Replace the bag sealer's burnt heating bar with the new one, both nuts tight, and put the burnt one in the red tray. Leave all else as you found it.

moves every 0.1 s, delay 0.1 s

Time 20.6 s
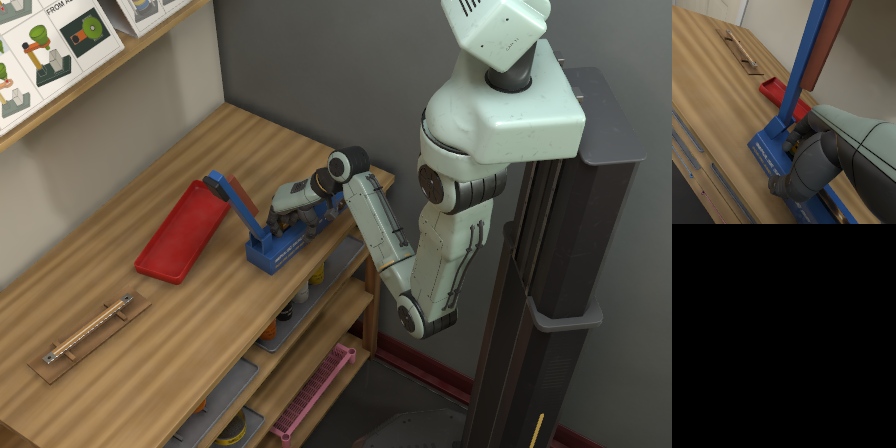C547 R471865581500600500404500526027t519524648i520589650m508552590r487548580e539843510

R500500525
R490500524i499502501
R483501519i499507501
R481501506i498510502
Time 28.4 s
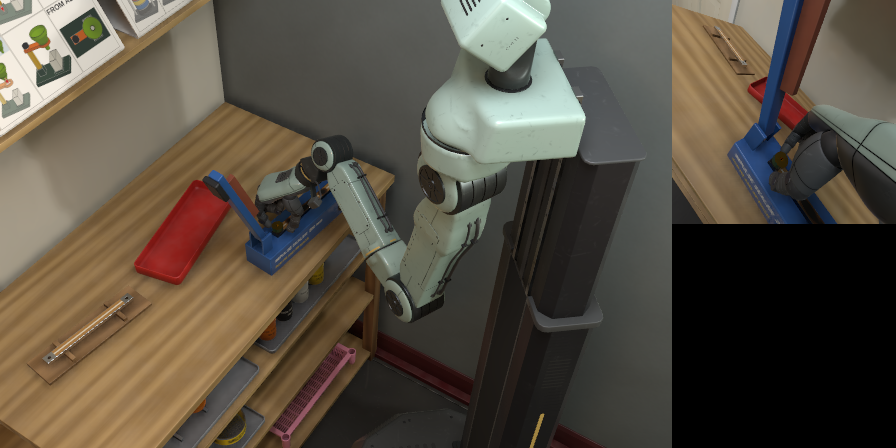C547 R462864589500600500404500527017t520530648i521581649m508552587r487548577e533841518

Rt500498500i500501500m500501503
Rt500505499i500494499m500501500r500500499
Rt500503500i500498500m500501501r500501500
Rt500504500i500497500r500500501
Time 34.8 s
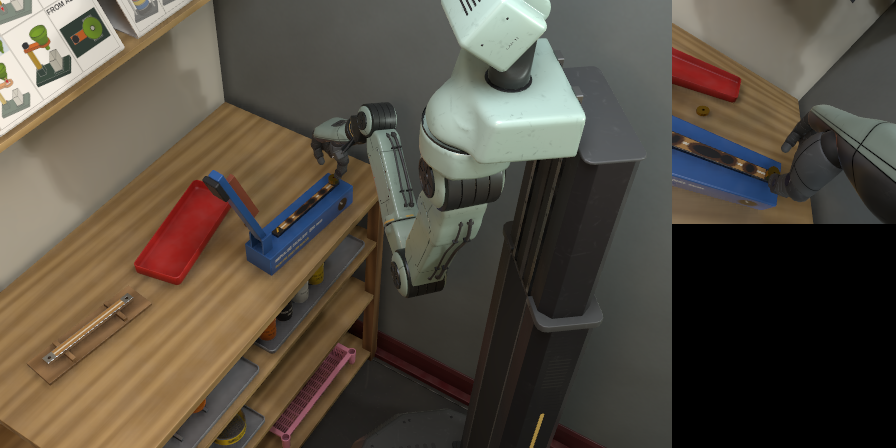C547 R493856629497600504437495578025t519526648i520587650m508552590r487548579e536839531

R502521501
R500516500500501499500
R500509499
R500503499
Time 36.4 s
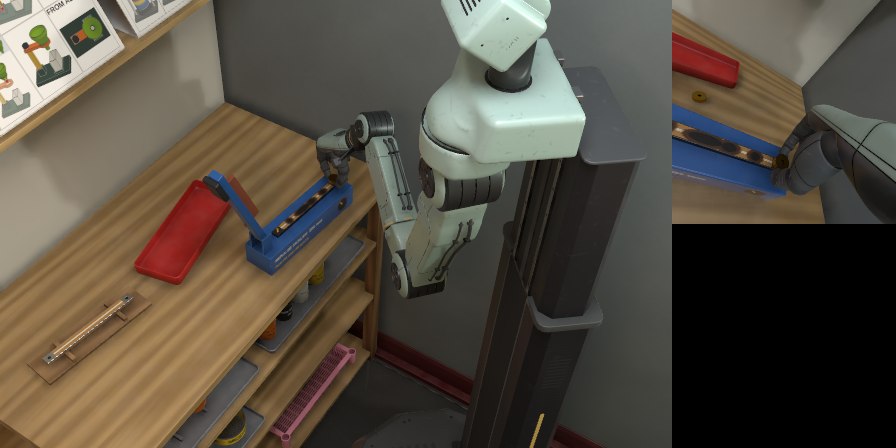C547 R494866629500600500440500580012t519534649i521578650m508552590r487548579e536839530

Rt501510497i502489497m500500497r500501497
Rt501516495i502483495m500499496r500500496
Rt501517495i502483495m500500496
Rt501518495i502482495m500500496r500500497
Rm500500496r500500497
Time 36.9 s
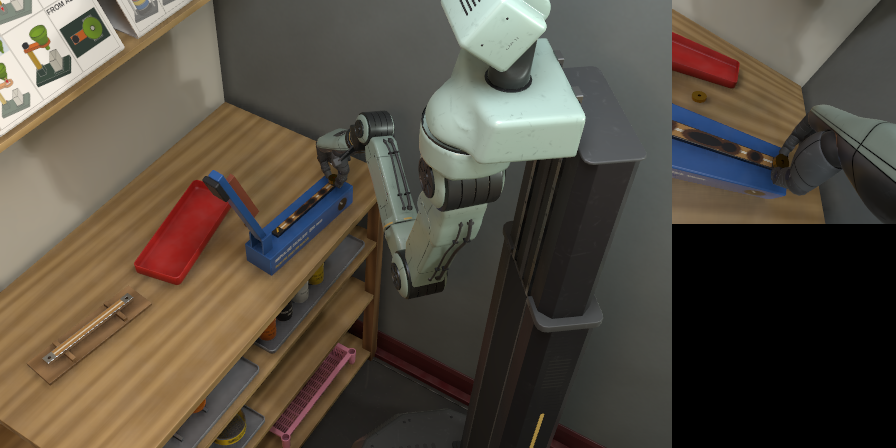C547 R494866629500600500440500580009t519536648i521575650m508552585r487548575e536839530

Rm500500496r500500497
Rt502516496i503485495m500500496r500501497
R500500500500498500500t501511497i502489496m500500496r500501497
R501500500500485500500t501509497i501491497m500500496r500501497
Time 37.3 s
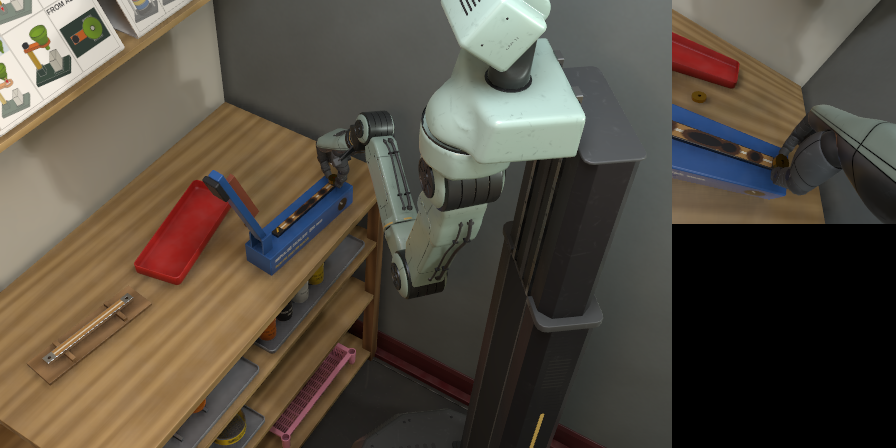C547 R494866630500600500440500580009t519536649i521575650m508552580r487549571e536839530

R501499500500471500500t501509498m500501497r500501497
R500499500500465500500t501513496i502486496
R500499500499463500500t501517496i503482495m500501499r500502499
R500499500499463500500t501518495
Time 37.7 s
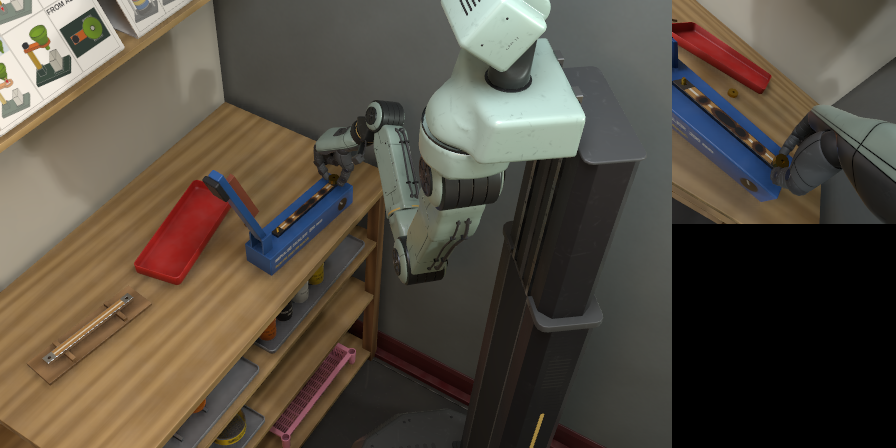C547 R494866629501600501412500548010t520536648i521576650m508553576r487550568e537837537

R501499500499466501500t501513496i502487496
R501499500499481501500t500504499i500496499r500499500
R502499499500497500500t500499500i500501500
R504499498500508500500
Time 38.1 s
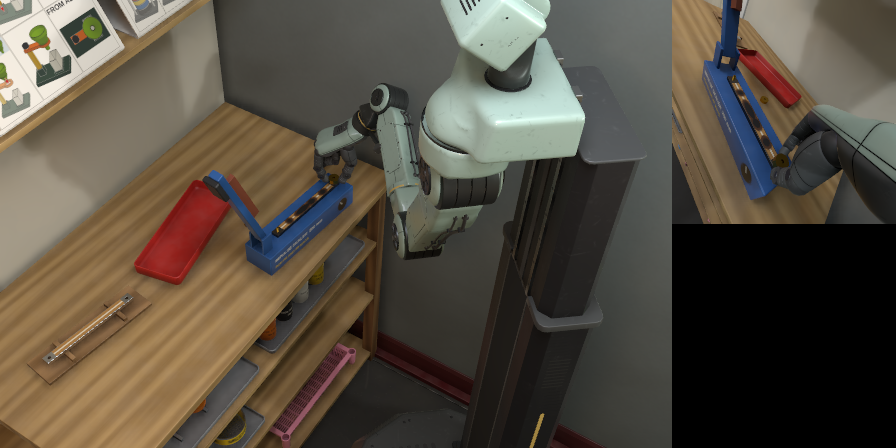C547 R494866630500600500401500512010t520535649i521577650m508553576r487551568e537831549

R505499498500514500500t500499500
R505499498500516500500t500498500i500499499
R506500497500516500500t500496500i500499499
R508500491500510499500t500493500i500502498m500499504r500499503
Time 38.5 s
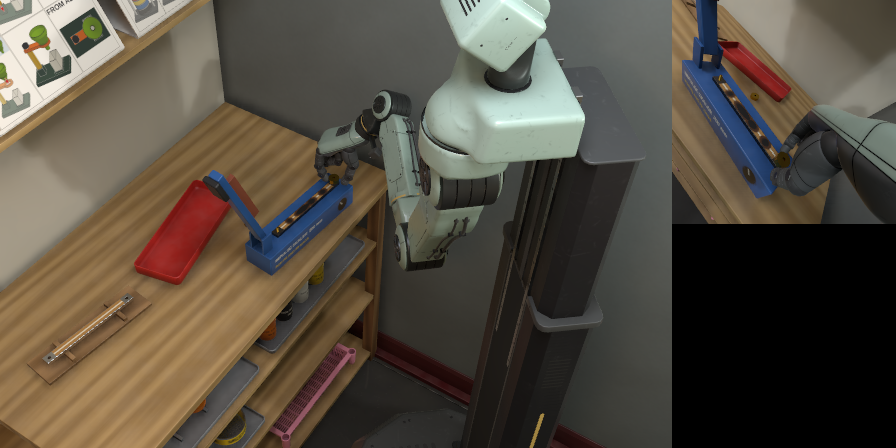C547 R496865628499600500405499531015t520534648i520583651m508554576r487551568e538834544

R510500484t500491500i499504498m500500507r500499506
R514500481m500500507r500498508
R518499484m499500507r500499507
R519500495i500492499m499499506r500499505
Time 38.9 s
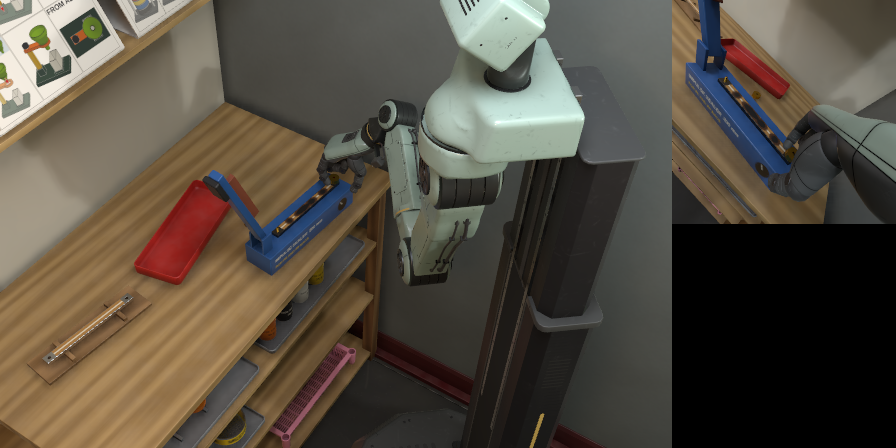C547 R500865622500600500407500536029t520525648i519594650m508553583r487549575e540837536

R517500508i500493499m500500505r500500503
R509500519i500496500
R501501524r500500501
R491500523i499503501
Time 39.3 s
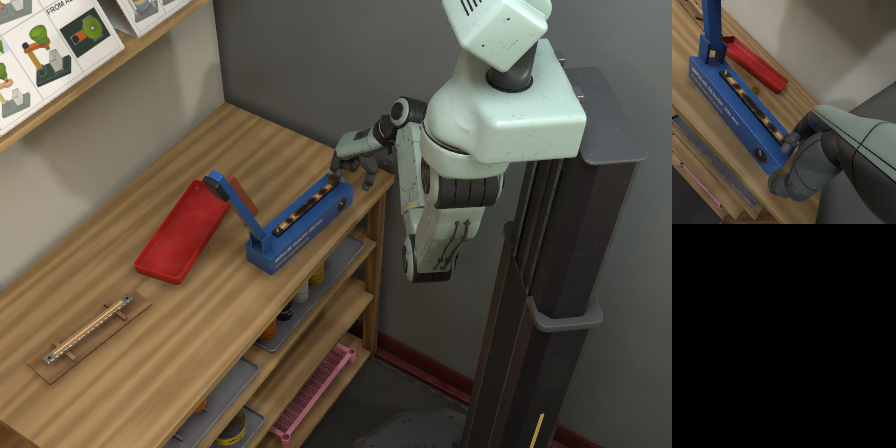C547 R506865626500600500407500536023t520525649i521581648m508553589r487548579e542837538

R484501517i498507502
R480501504i498509502
R482501492i498509502
R490500481
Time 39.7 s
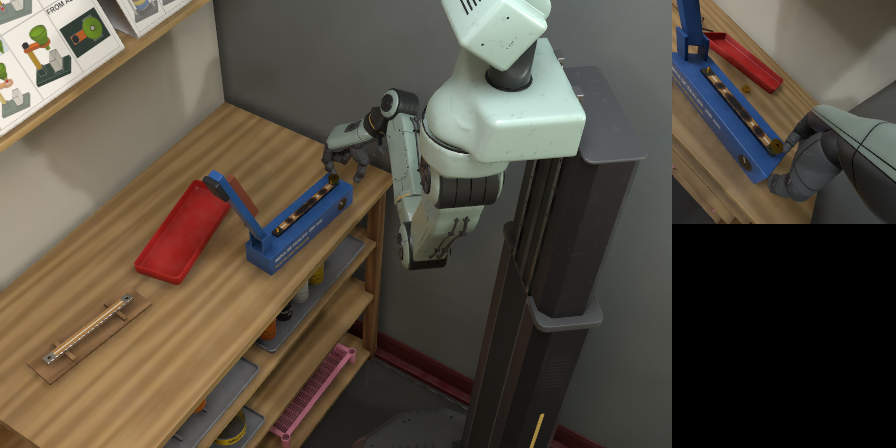C547 R500865631500600500407500537027t520525649i519588650m508553589r487548580e540834544

R499500474
R509500477i500497499
R516500483i501493499
R519500496i501490499
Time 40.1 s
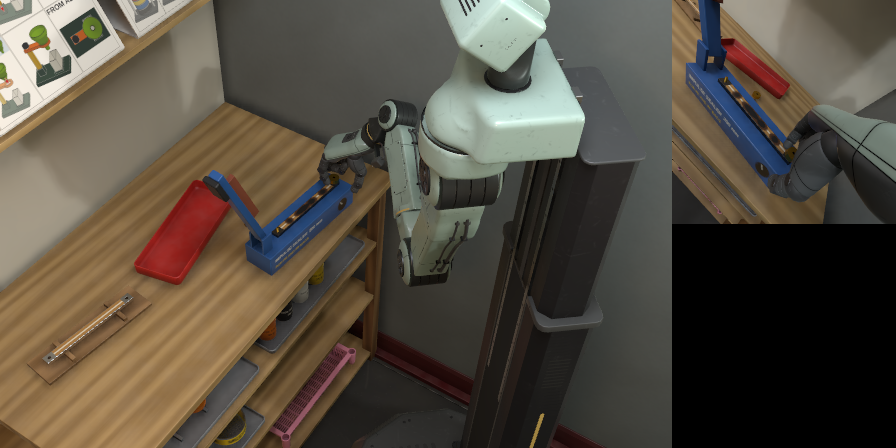C547 R500865622500600501407500536031t520524648i518596651m508553589r487548580e540837536

R517500508i501491499
R509500519
R501500525
R491500524
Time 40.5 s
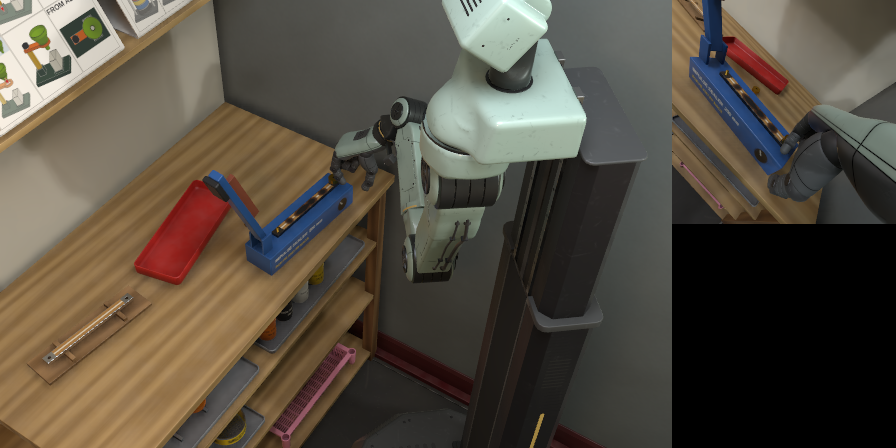C547 R506865626500600500407500536023t520524648i521581649m508553589r487548580e542837538

R484501517i498507501
R481501504i498510501
R482501492i498510501
R489500480i499506501
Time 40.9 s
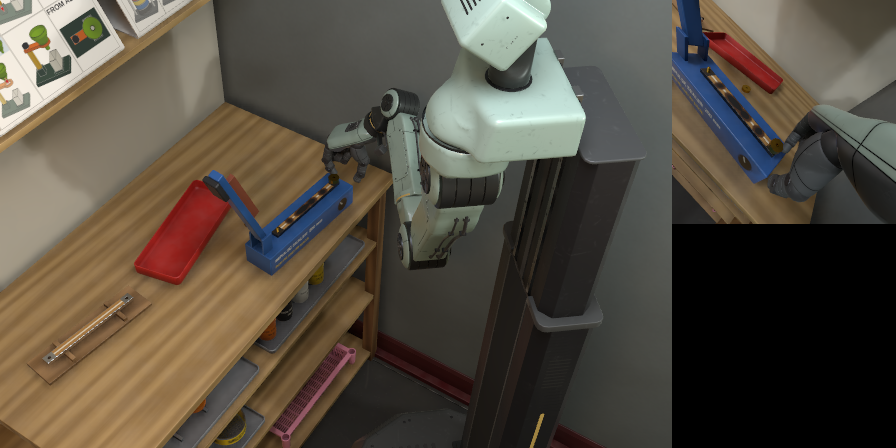C547 R500865631500600500407500537027t520525649i519588650m508553589r487548580e540834544

R499499474
R509500477i500497500
R516501484i501493499
R518500496i501491499
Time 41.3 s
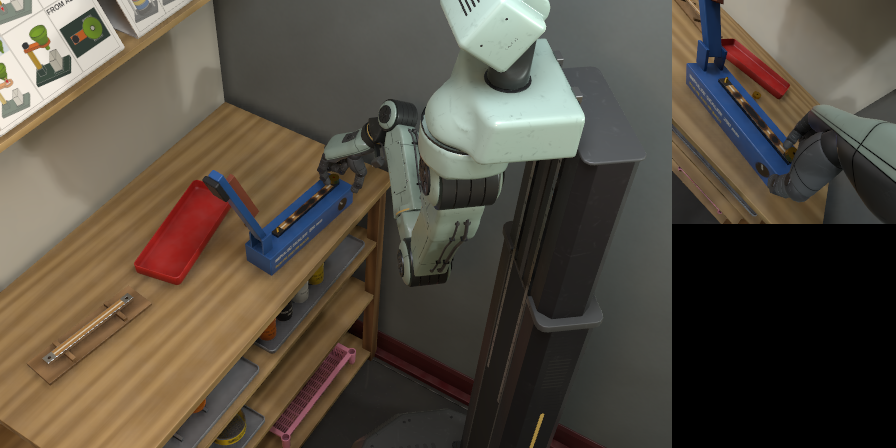C547 R500865622500600501407500536030t520524648i519595651m508553589r487548580e540837536

R517500508i500493499
R509500519i500496500
R501500525i499499500
R491500524i499503501
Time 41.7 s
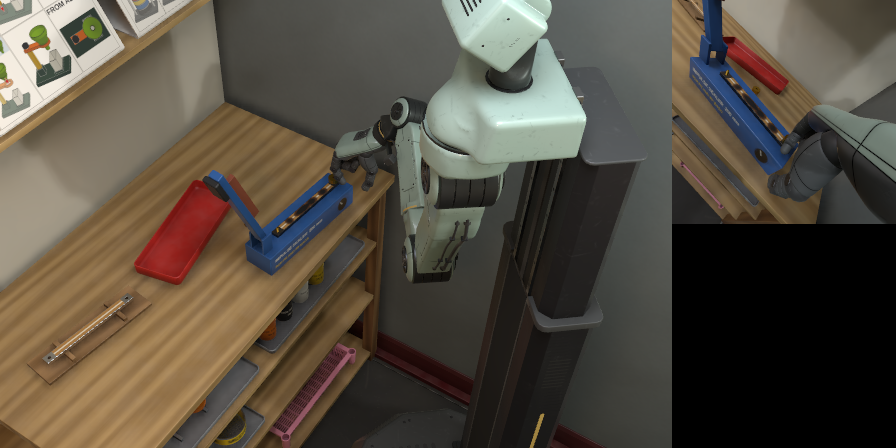C547 R506865626500600500407500536023t520524649i521581649m508553589r487548580e542837538

R484501518i498507501
R480501505i498510501
R481500492i498510501
R489500480i499506501
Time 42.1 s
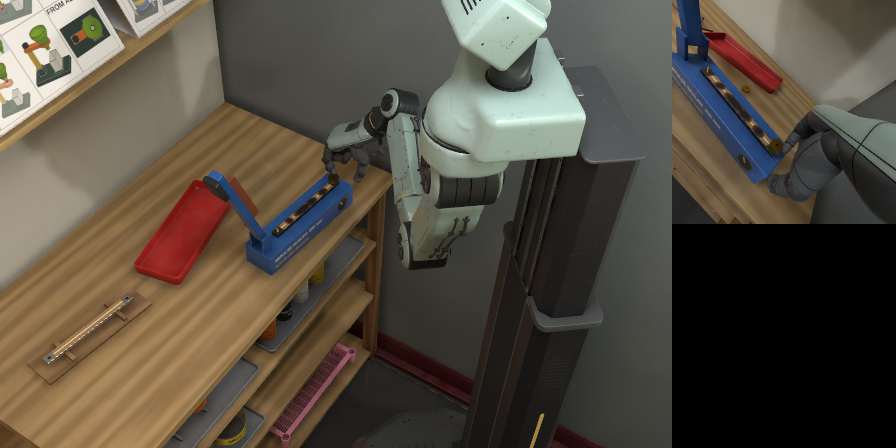C547 R500865631500600500407500537027t520525649i519588650m508553589r487548580e540834544

R500500475
R510500478i500498500
R516500484i501494499
R518500496i501491499
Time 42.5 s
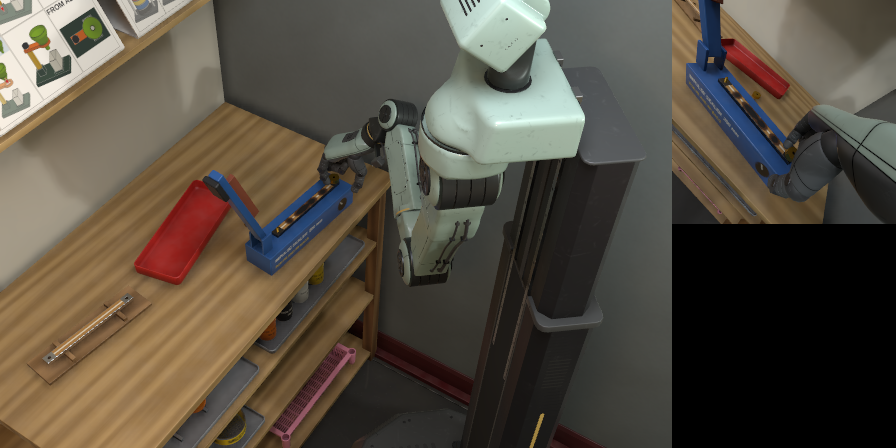C547 R500865622500600501407500536031t520524648i519597651m508553589r487548580e540837536

R517500508i500491499
R509499519i500495499
R501500526i499498500
R492500525500501500500
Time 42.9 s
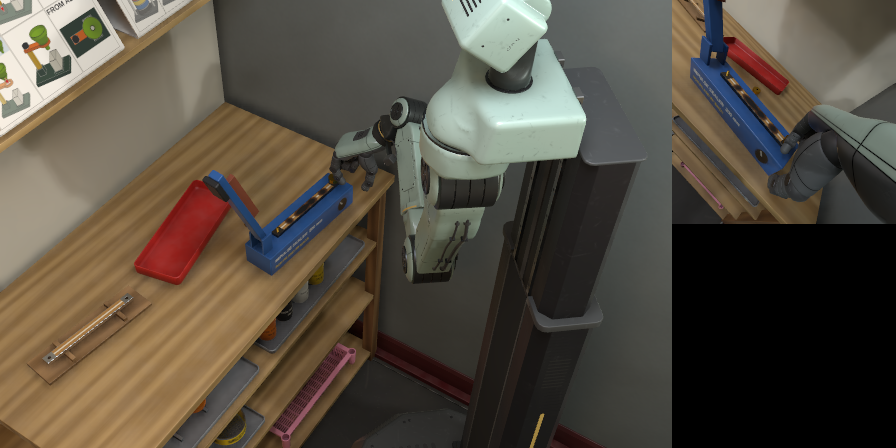C547 R506865625500600500407500536023t520524649i521581649m508553589r487548580e542837537

R484501519i498508501
R480501506i498510501
R482500492i498510501
R489500480i499506501
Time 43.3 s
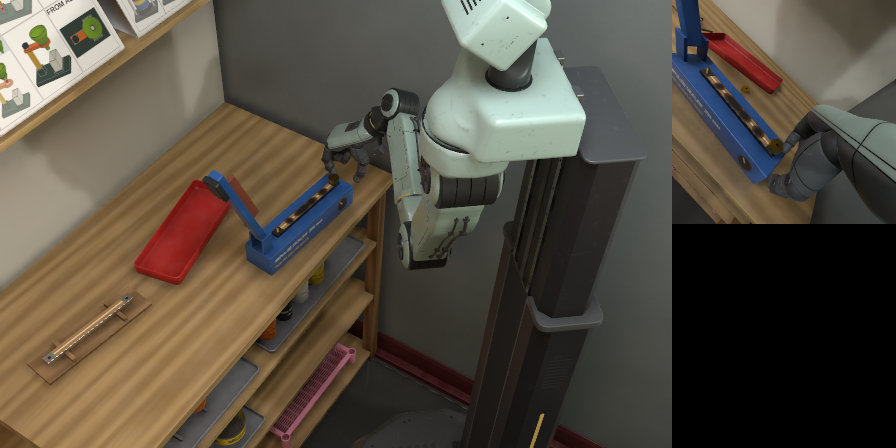C547 R500865631500600500407500537027t520525649i519588650m508553589r487548580e540834544

R499500475
R510499478i500498500
R516500484i500494500
R518500497i500492499
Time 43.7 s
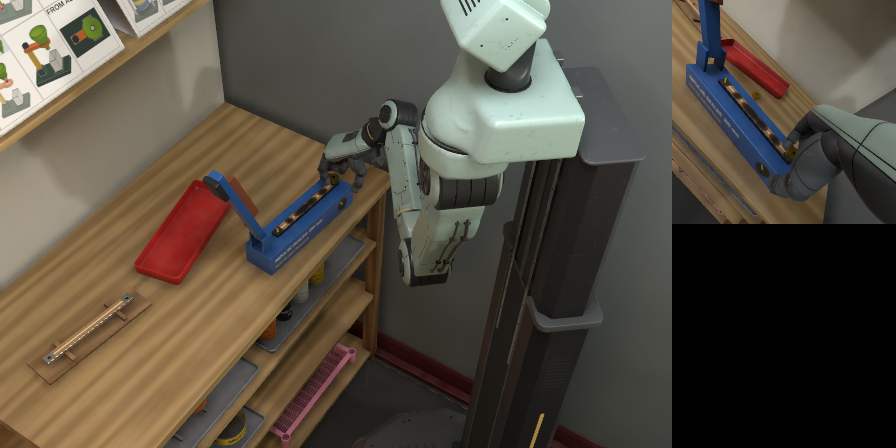C547 R500865622500600500407500537031t520524648i519596651m508553589r487548580e540837536

R517500509i500492499
R510499520i500495499
R501500526
R491500525
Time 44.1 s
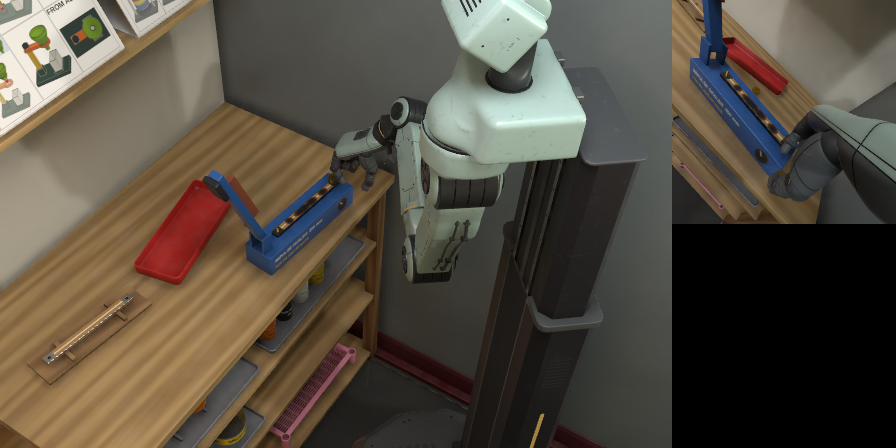C547 R506865626500600500407500536024t520524649i520581649m508553589r487548580e542837538

R484501518i498507501
R481501506i498510502
R481500494i498511502
R488500492i499507501
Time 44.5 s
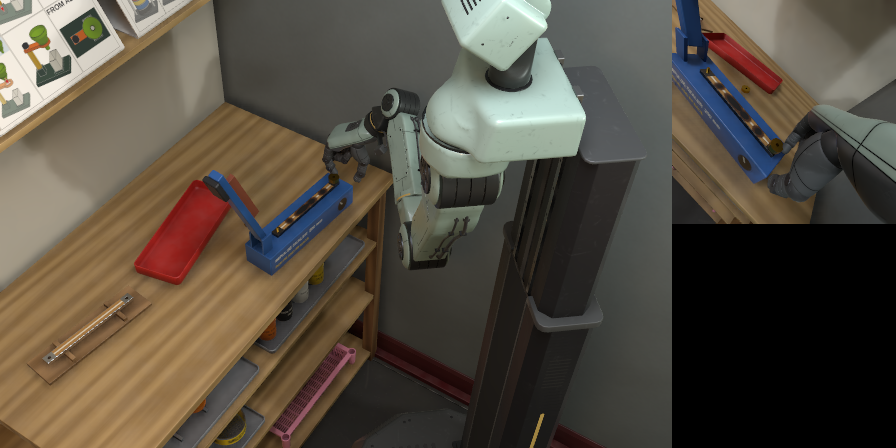C547 R500865632500600500407500537026t520525649i519587650m508553589r487548580e540834544

hold
Ri500499500
Ri501497499
hold
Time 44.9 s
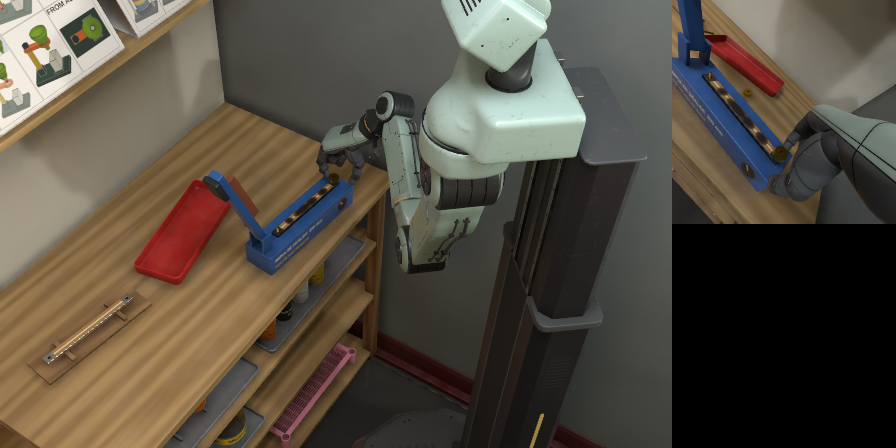C547 R498865630500600500407500537028t520524648i519591651m508553589r487548580e539834542

R500499500i500497499
hold
Ri500497500
R501499501
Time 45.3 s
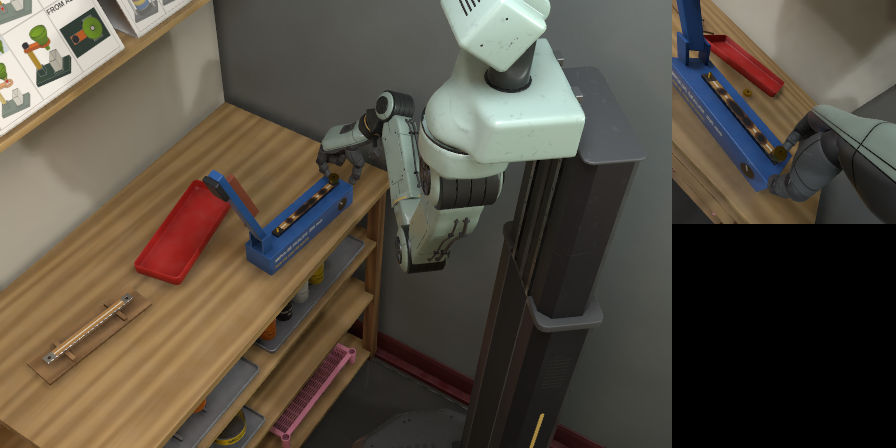C547 R498865630500600500407500537028t520524648i519589650m508553589r487548580e539834543

hold
hold
R500500499i501497500
R500500493
R501500482i500496500
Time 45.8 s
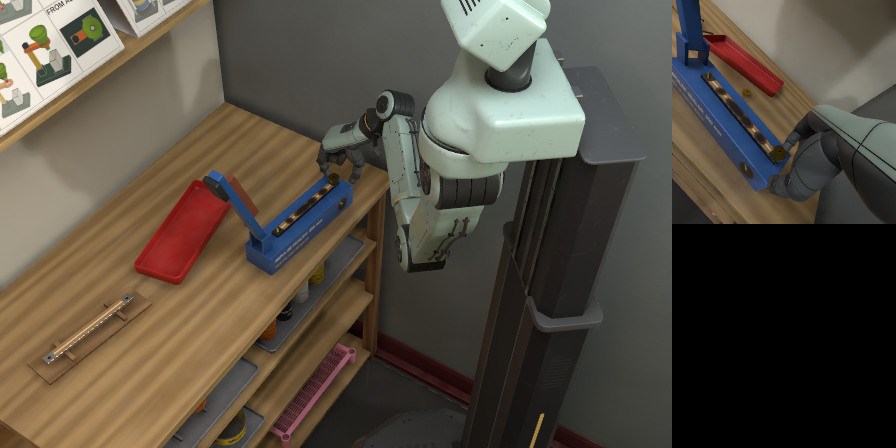C547 R498865630500600500407500537027t520524648i519589650m508553589r487548580e539834543

R506500476
R513500477i501491499
R519500487i502487498
R520500502i501488498
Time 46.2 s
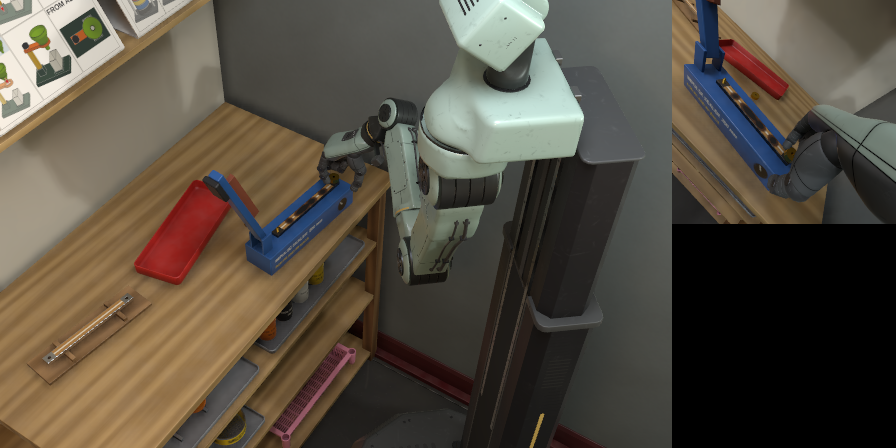C547 R500864622500600500407500537029t520524648i519593651m508553589r487548580e540837536

R513501514i500499500
R504501522i499504501
R495500523
R487500519i499508501
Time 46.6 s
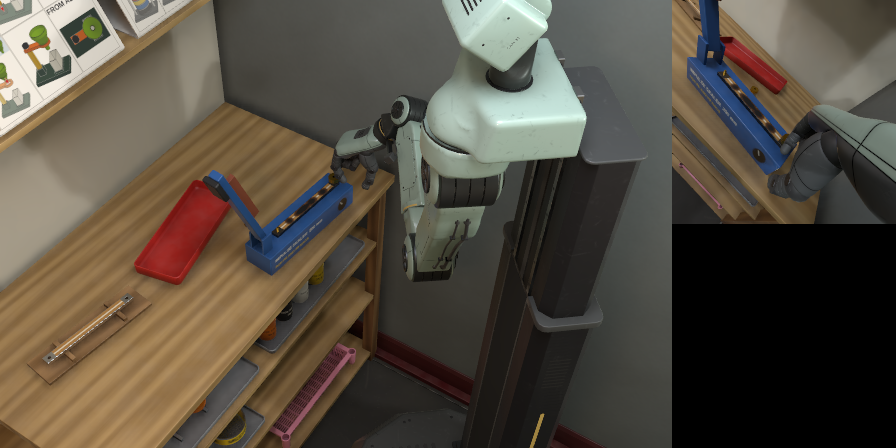C547 R506864627500600500407500537023t520524649i521581649m508553589r487548580e542836539

R482501510i499510501
R480501498i499510501
R485500486i499506500
R495499477i499500500
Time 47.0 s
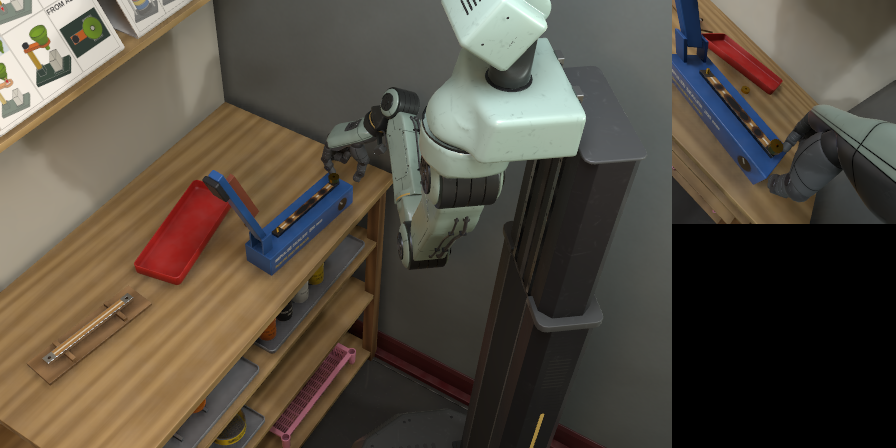C547 R500865631500600500407500537028t520525649i519590650m508553589r487548580e539834544

R506499476i500497500
R513501480i501493500
R518501490i501490499
R519500502i501489499
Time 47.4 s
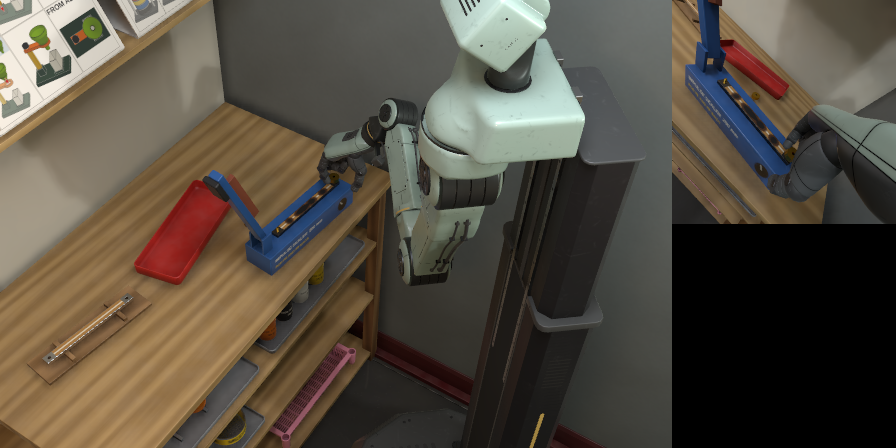C547 R500864622500600500407500537030t520524648i519595650m508553589r487548580e540837535

R513500514
R505500523i500499500
R496500524i499503500
R487500521i498507501
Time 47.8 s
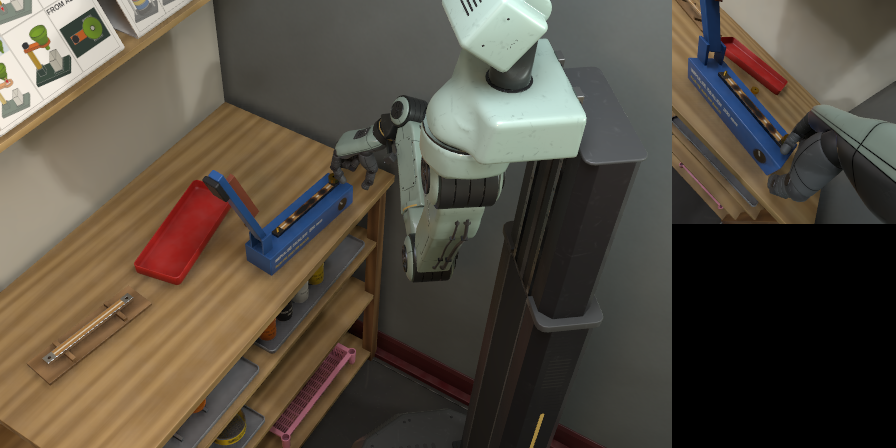C547 R506864626500600500407500537023t520524649i521580649m508553589r487548580e542836539

R482501511i498509501
R481501498i499510501
R486500486
R495499477i500501500
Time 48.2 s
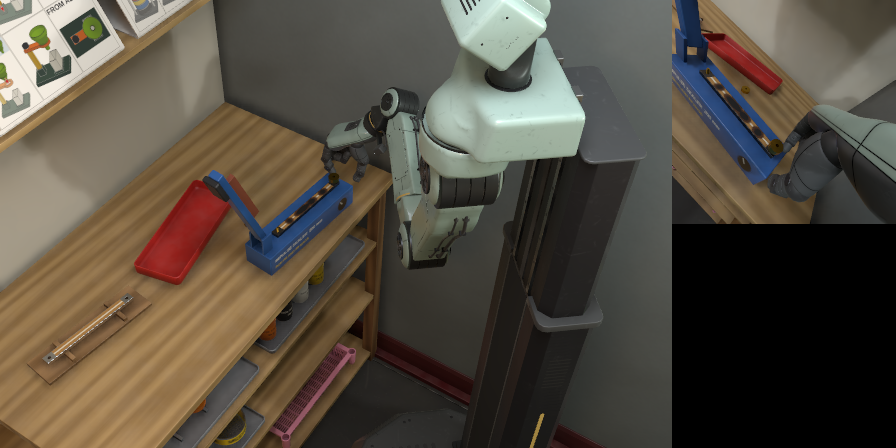C547 R500865631500600500407500537027t520525649i519589650m508553589r487548580e539834544

R505500476i500498500
R513501480i501494500
R518501489i501490500
R519500502i501489500
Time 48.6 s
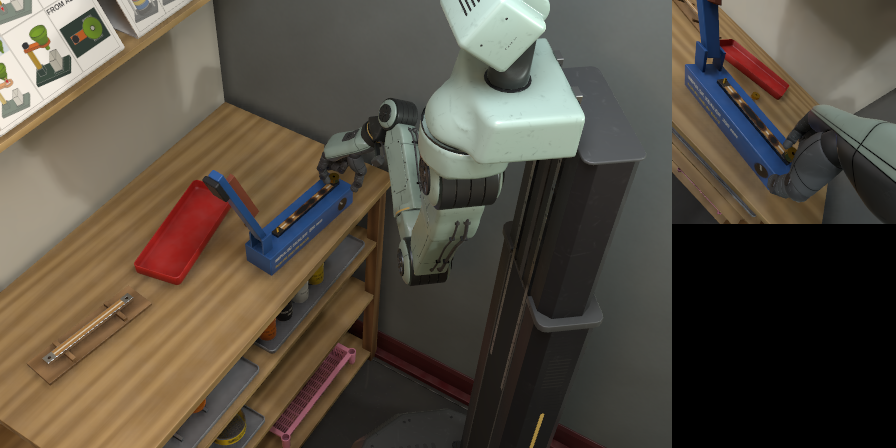C547 R500864622500600500407500537031t520524648i519595650m508553589r487548580e540837536

R514499514
R506500523
R496500524i499502500
R487500521i498506500
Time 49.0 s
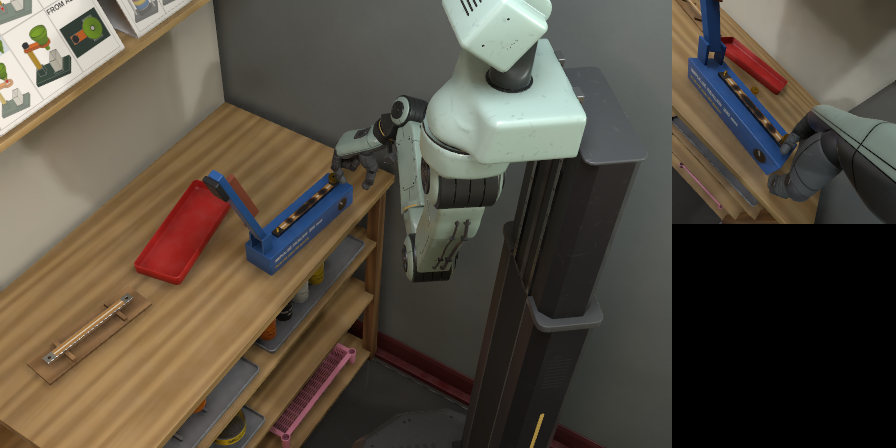C547 R506864626500600500407500537023t520524648i521581650m508553589r487548580e542836539

R482501511i498509500
R481501498i498509500
R486500492i499505500
hold
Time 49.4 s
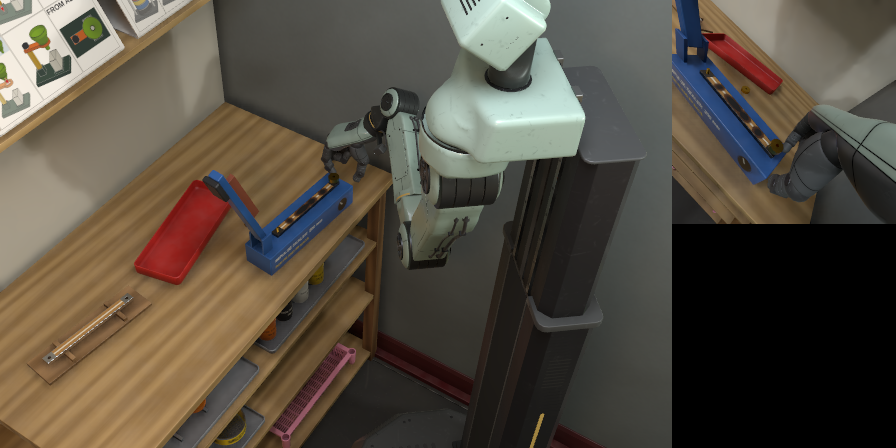C547 R500865631500600500407500537027t520525649i519588650m508553589r487548580e539834544

hold
Ri500498500
hold
hold
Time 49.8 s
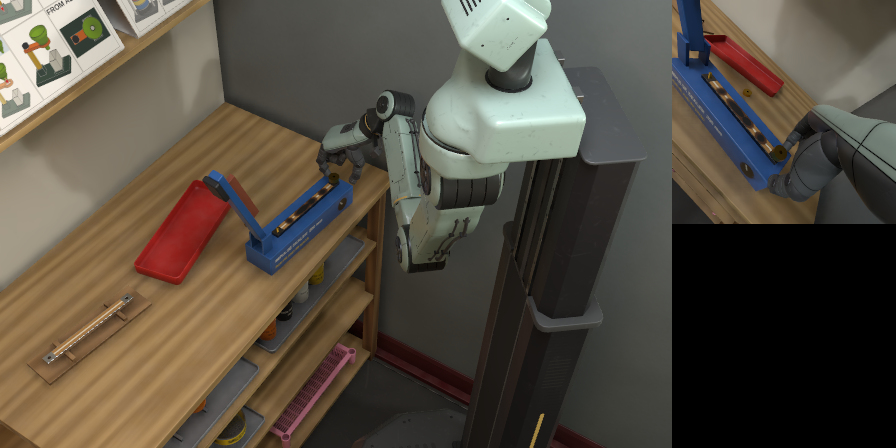C547 R498864630500600500407500537028t520524648i519590650m508553589r487548580e539834543

Ri500498500
R500500499
Ri501497500
hold
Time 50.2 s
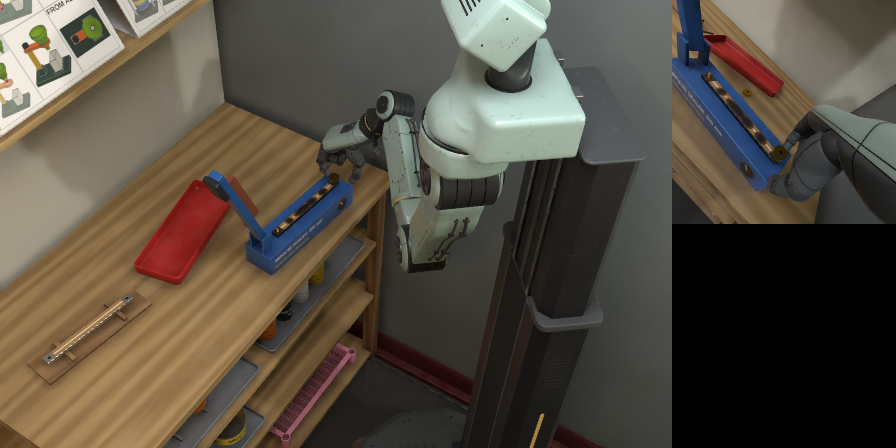C547 R498864630500600500407500537028t520524648i519589650m508553589r487548580e539834543

R500500500
Ri500497500
Rt500501500i500499500
R496500499
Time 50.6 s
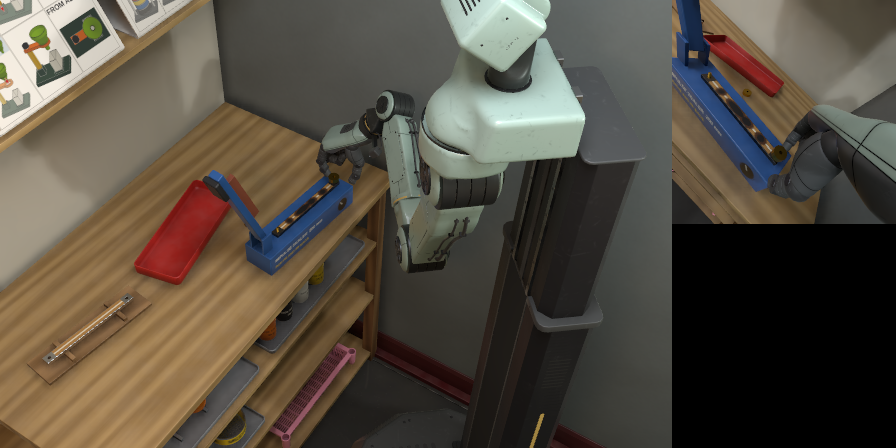C547 R498865630500600500407500537027t520524648i520589650m508553589r487548580e539834543

R493500498t500504499i501495499m500500499r500500499
R491499498t500508499i501491499m500500496r500500496
R492499499t500509499i501491499
R495499500t499498501i499502501m500500502r500500502
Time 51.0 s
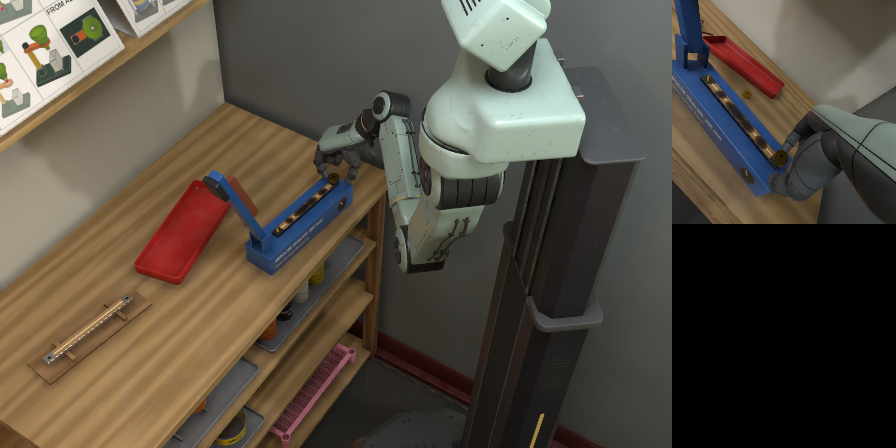C547 R495864629500600500407500537021t520528648i520584649m508553588r487548578e538834543

Rt499498501i499502501
Ri499500500
Rt501505499i501493499m500500499r500501498
Rt500503500i500497500m499500500r500501500
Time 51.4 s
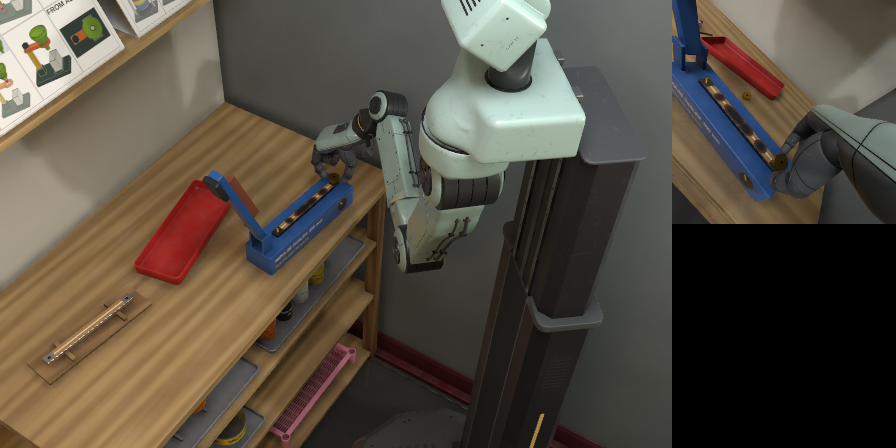C547 R494864630500600500407500537019t519529649i520583650m508553589r487548580e537834543

Rt500504500i500497500r500500501
Ri500498501m500500501
Rt500503500i501496500
Rt500501500i500499500
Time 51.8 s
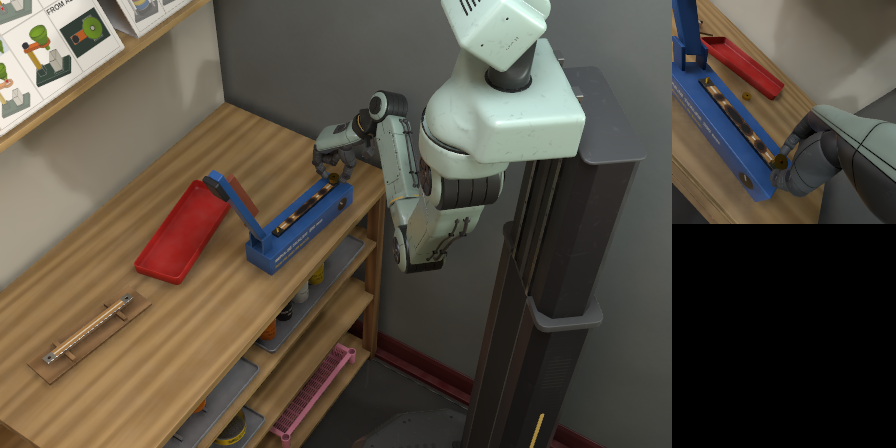C547 R494864630500600500407500537013t520534648i520579650m508552589r487549580e537834543

Rt500506499i500495499m500500498r500500498
Rt501509498i501491498m500500496r500500496
Rt501510498
R500498500t501510498i502490498m500500496r500500496
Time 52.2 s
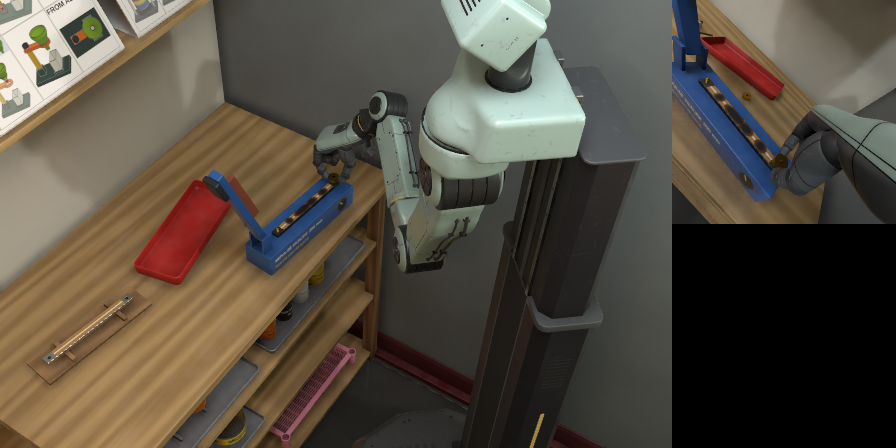C547 R494864629500600500407500537010t520535648i521577650m508553587r487549578e537834543

R500496500m500500496r500500497
Ri501490497m500500496r500500497
Ri501491497m500500496r500501497
Rt501507498i501493498m500500496r500501497
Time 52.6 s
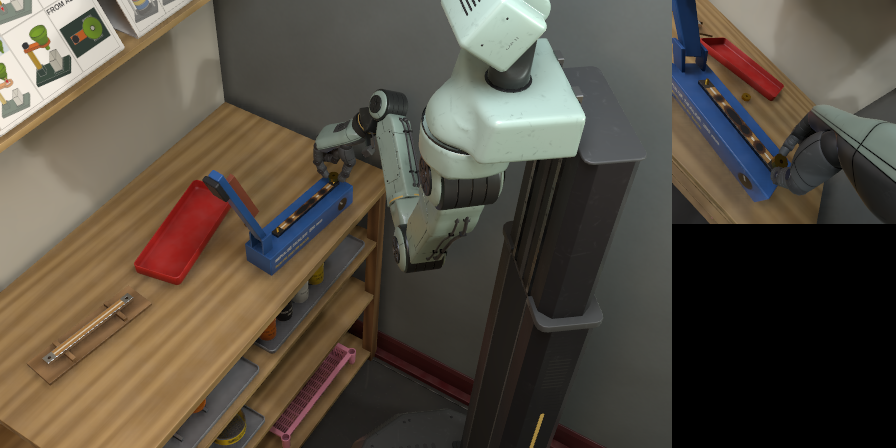C547 R494863630500600500407500537010t520536649i521576650m508553582r487549574e537834543

Rt500508498i501492498r500501497
R500499500t500510498i501491498m500501497r500501497
R499493500r500501497
R497487502i501490497m500501498r500501498
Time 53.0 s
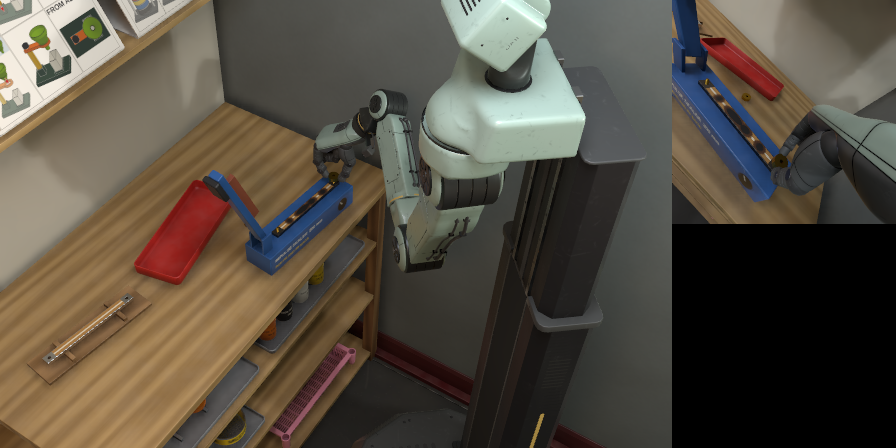C547 R494863630500600500407500537010t520536649i521577650m508553578r487550570e537834543

R486488509500502500500t501509498i501491498r500501499
R474494516500504500500t501506498i501493498
R465497523500505500500i501494498
R460501526500506500500t501504499i501495499m500499502r500500501
